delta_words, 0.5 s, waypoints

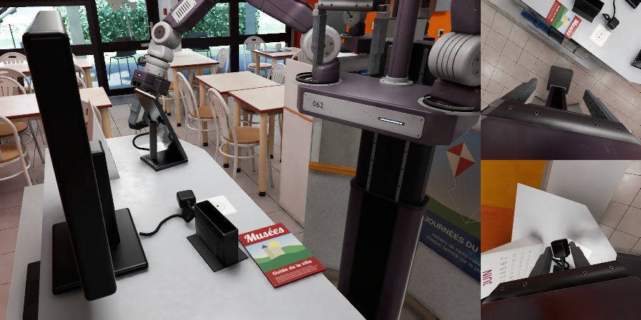R -304 355 1046, -35 89 -28, 45 42 79, 42. L 202 132 733, 0 100 0, -71 0 71, 110. Camera 434, 0 42 91, 100 1 0

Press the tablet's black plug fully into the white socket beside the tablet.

R right 34 down 6 near 18 cw 30 tipright 1 close 10 L left 1 tipaway 0
